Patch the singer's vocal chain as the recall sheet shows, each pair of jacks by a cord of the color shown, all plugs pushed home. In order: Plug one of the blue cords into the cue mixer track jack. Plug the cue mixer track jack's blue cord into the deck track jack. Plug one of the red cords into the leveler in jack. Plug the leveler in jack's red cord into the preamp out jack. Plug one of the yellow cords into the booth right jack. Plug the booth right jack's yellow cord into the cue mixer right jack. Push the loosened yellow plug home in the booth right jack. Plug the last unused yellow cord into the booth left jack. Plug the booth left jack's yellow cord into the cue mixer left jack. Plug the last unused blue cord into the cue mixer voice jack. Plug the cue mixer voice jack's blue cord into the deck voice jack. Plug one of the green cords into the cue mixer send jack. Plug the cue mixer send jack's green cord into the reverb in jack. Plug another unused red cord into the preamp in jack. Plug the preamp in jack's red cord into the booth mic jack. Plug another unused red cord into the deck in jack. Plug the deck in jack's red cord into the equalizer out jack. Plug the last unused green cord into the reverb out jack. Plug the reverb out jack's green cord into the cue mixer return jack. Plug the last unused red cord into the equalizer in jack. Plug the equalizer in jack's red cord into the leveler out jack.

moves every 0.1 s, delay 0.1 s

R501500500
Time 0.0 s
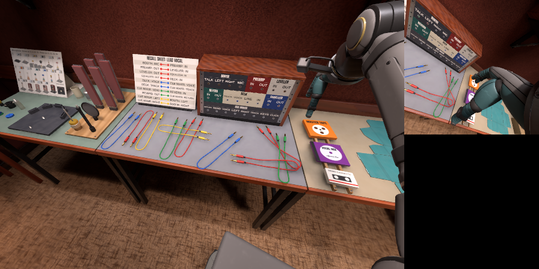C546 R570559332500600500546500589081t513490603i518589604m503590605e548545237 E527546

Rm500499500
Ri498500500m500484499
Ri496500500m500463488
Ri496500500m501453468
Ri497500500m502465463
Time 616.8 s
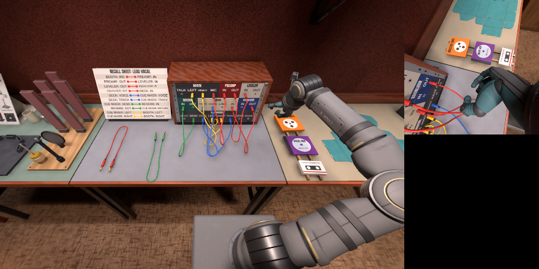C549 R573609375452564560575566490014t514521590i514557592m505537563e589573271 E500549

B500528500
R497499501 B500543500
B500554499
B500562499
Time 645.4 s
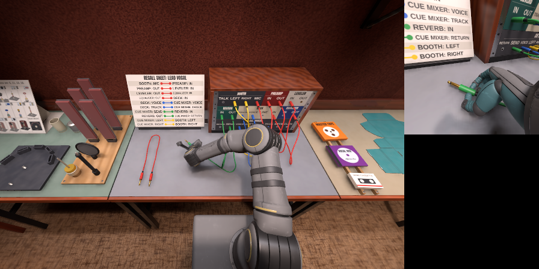C549 R483676379454577543569500573003t515527591i515548592m505536562e541588316 E500549

Rt501511495i502489494m500500497
Rt501511495
Rm500500497
hold
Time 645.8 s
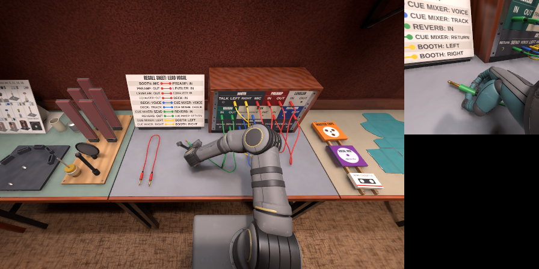C549 R483676379454577543569500573002t515528590i516547591m505536560e541588316 E500549

Rm500500497
hold
Rm500500497
hold
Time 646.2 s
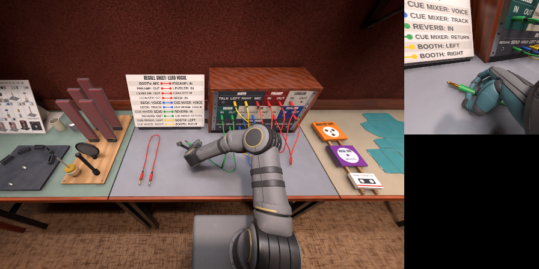C549 R483676379454577543569500573001t516528590i517547591m505537557e541588316 E500549

hold
Rm500501498
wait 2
R500497500
R501493499
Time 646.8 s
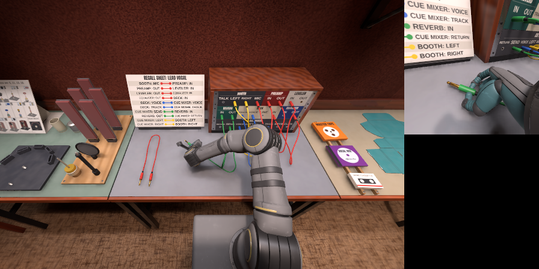C549 R483676379454577543569500573002t516528590i517547591m505538553e541588316 E500549

R503487499501501499500
R506482498501503498500t500507497i500493496
R508481498503508496500t501505498i500495498
R510483499504513494500
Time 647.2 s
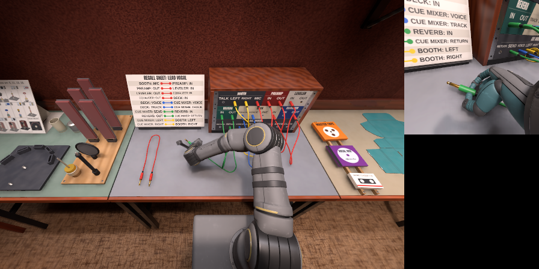C549 R484672378456578545570499571002t515528590i516547591m505538553e542585315 E500549

R510486499505517492500t501505498
R511489499505519491500
R511491499505519490500
R511492500504519489500
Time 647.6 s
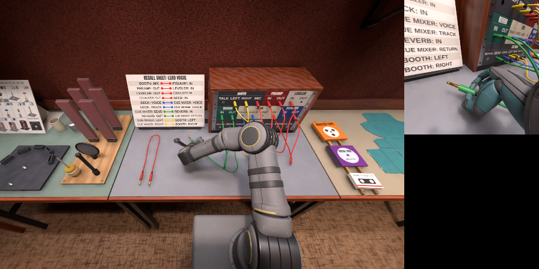C549 R488668378471578555581489557003t515527590i516547592m505538553e537584315 E500549

R511493500504519489500
R511495500503519489500
R511495500503519489500
R511496500502519489500
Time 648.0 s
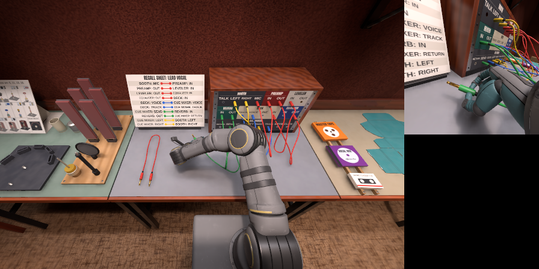C549 R492666379494578563589477538003t515527590i516547592m505538553e530586315 E500549

R512496501501519489500
R512496501501519489500
R513496502500518489500
R514496502500518489500
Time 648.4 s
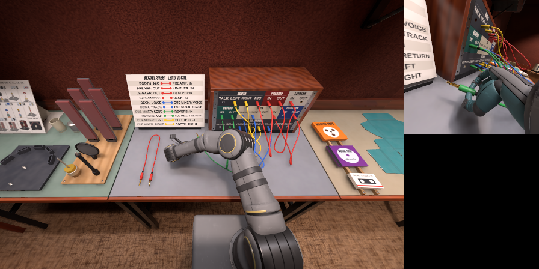C549 R496664379517576562592465519003t515527590i516547592m505538553e523592316 E500549

R516497503499518489500
R520498504499517490500
R533498509500512493500e499506501
R547499513500507496500
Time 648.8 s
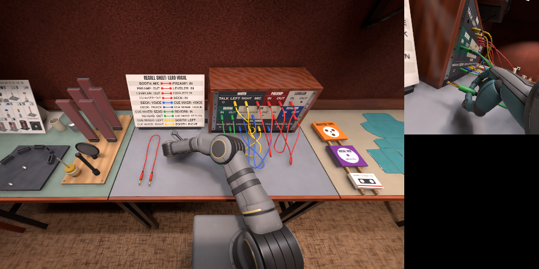C549 R502663380538574556589454501003t515527590i516547592m505538553e518598316 E500549

R556500514
R556502512
R545502510
R533502509
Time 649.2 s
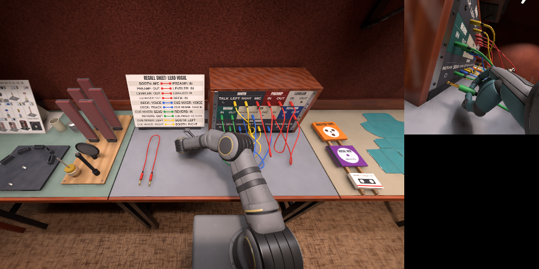C549 R519664384542573555588452497003t515527590i516547592m505538553e524596317 E500549

R519501509
R509500509
R504499507
R501500505
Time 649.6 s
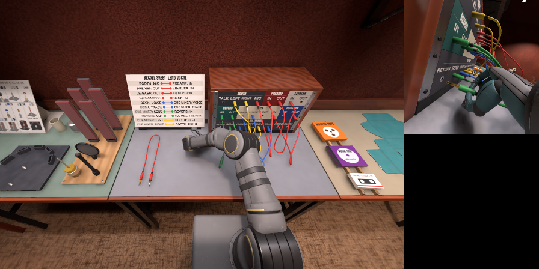C549 R526664387542573555588452497003t515527590i516547592m505538553e528595318 E500549

hold
hold
hold
hold
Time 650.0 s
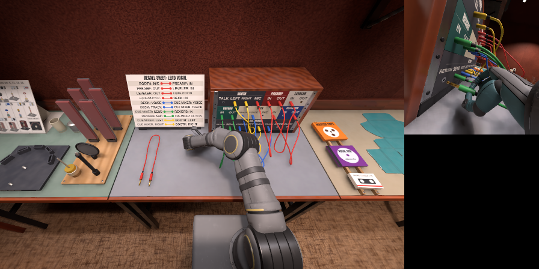C549 R526664388542573555588452497003t515527590i516547592m505538553e528595318 E500549

hold
hold
hold
R501499500
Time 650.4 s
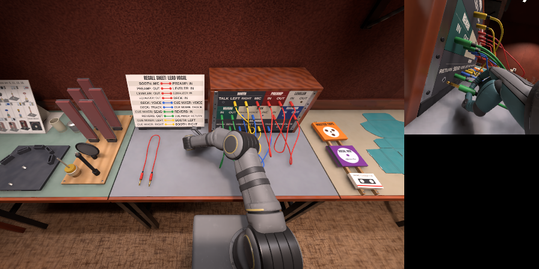C549 R526664388542573555588452497003t515527590i516547592m505538553e528595318 E500549

hold
hold
hold
R501499501500501501500
R501499501500502501500
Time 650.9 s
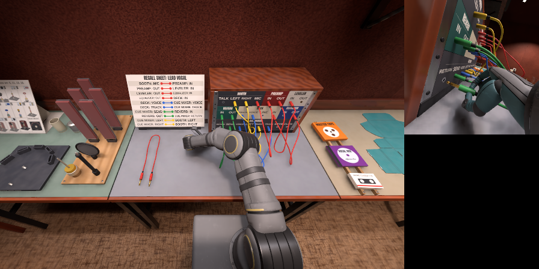C549 R526664388542573555588452497003t515527590i516547592m505538553e528595318 E500549

R501499502499503500500
R501499503
R501499504
R501499506500501500500
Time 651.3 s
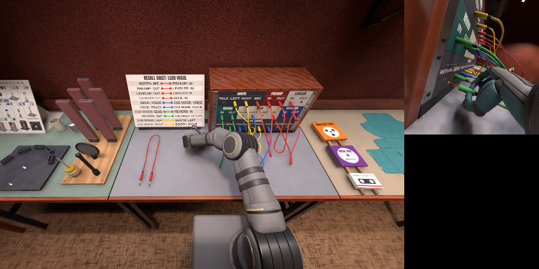C549 R526664388543573553588452495003t515527590i516547592m505538553e527596318 E500549

R501500506
R501500507
R501500506
R501499505
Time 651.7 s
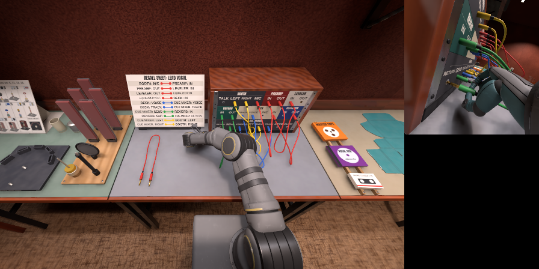C549 R526664390543573553588452495003t515527590i516547592m505538553e526598318 E500549

hold
hold
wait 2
Rt500508497i501492496
Rt501511495i502490494
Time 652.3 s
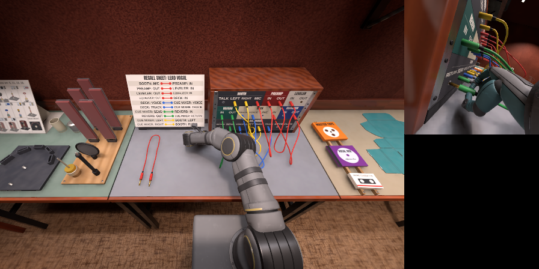C549 R526664391543573553588452495003t515527590i516547592m505538553e526599318 E500549

R501499501
R501499502i502490494
R500500505
R500500508
